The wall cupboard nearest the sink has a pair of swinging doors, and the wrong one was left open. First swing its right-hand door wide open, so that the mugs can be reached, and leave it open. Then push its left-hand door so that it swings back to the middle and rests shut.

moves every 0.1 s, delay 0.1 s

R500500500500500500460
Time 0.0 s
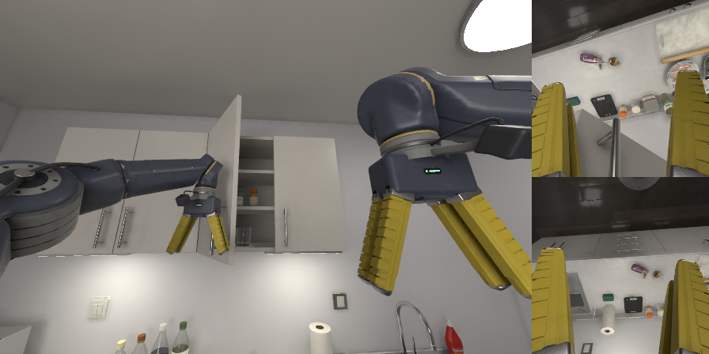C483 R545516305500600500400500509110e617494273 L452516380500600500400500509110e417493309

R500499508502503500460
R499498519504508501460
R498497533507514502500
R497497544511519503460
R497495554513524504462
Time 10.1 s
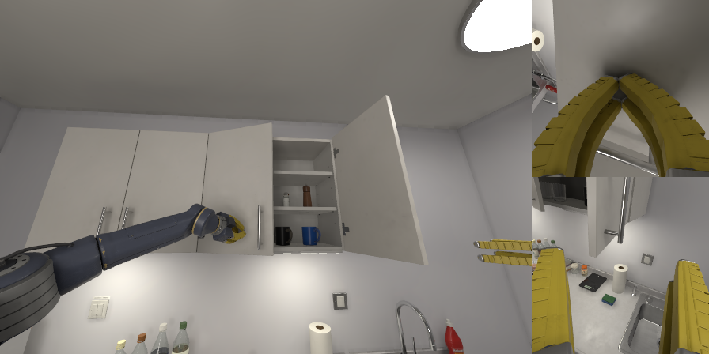C483 R640512374452500588588500548110e662579268 L472503448540518590468411532000e400524330

L507500530501491500500
L505500526501492500500
L503500523500494500500
L501501520500495500500
L500500517500495500500
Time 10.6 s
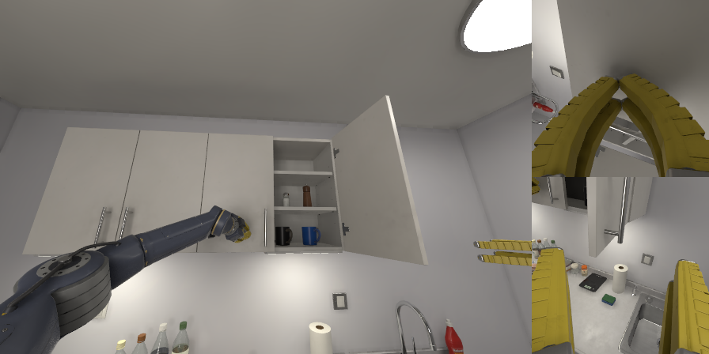C483 R640512374452500588588500548110e662579268 L474504461530518594464411528000e417525336

L500499513501496500500
L501499508
L500500505501499501500
R500501501
L500500504
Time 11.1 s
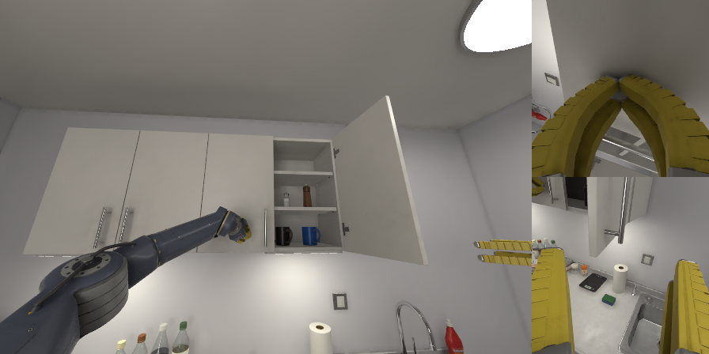C483 R640512374452499588588500548110e662579268 L474504464525517595463411526000e421525337

hold
hold
hold
hold
R500501502
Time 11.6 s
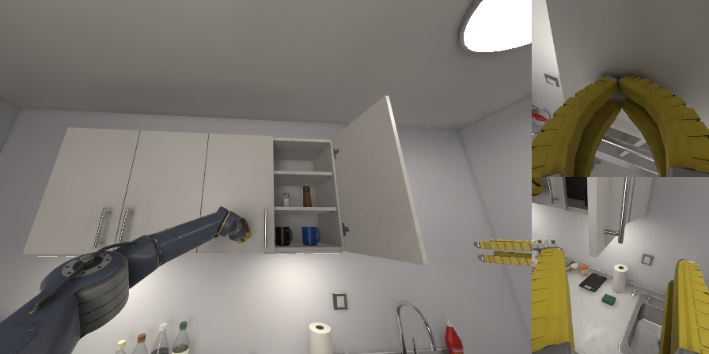C483 R640512374452499588588500548110e662579268 L474503464525517595463411526000e422525337

hold
hold
hold
L496498489
L492496473500501500540
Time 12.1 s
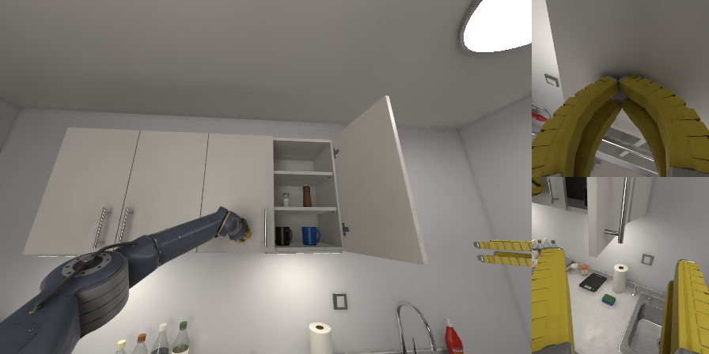C483 R640513374452500588588500548110e662579267 L474503463525517595463411525000e419524336

L487496457500501500540e450482476
L486498449499501500540
L485502446499501500540
L485505447499501500540
R500500500 L487507455499501500540e462495476
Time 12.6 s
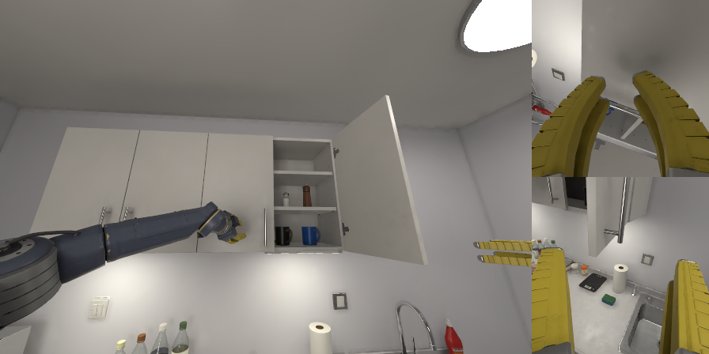C483 R640513374452499588588500548110e662579268 L467503438525516595463411525044e394518323

L491507467499501500540e473500483
L496505482499500501540e485502493
L498503493499500500538
hold
hold
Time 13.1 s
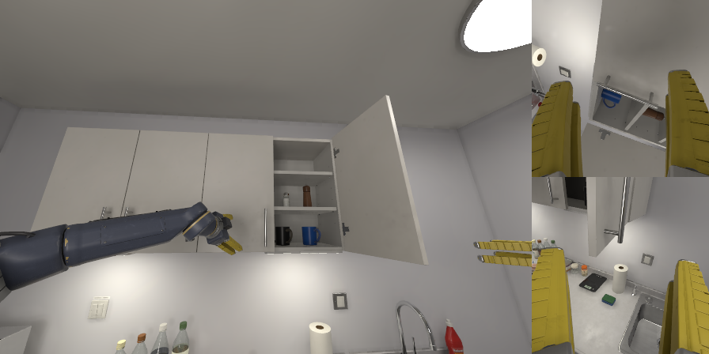C483 R640513374452500588588500548110e662579268 L465505429525517595463411526109e387518319

hold
hold
hold
hold
hold
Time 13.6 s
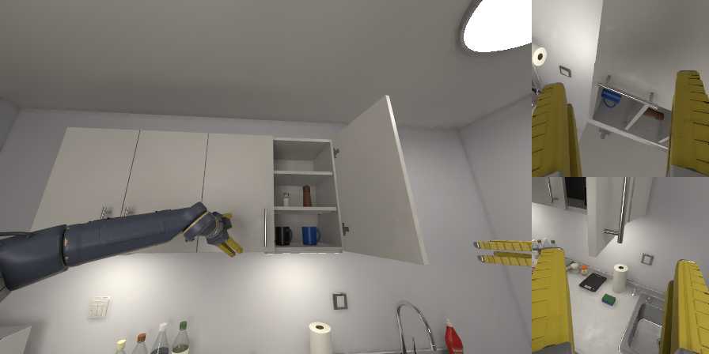C483 R640513374452500588588500548110e662579268 L465505429526517595463411526109e387518319

hold
hold
hold
hold
hold
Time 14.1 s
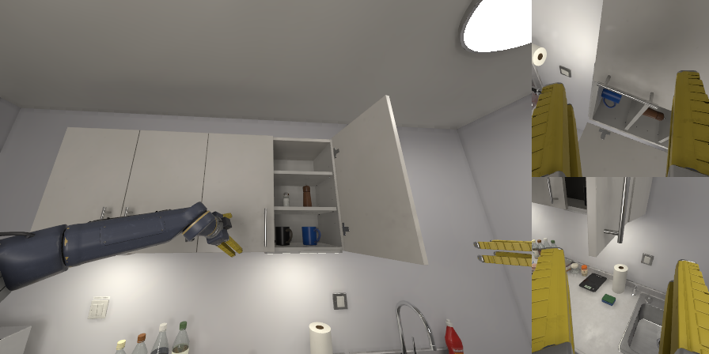C483 R640513374452500588588500548110e662579268 L465505429526517595463411526109e387518319

done
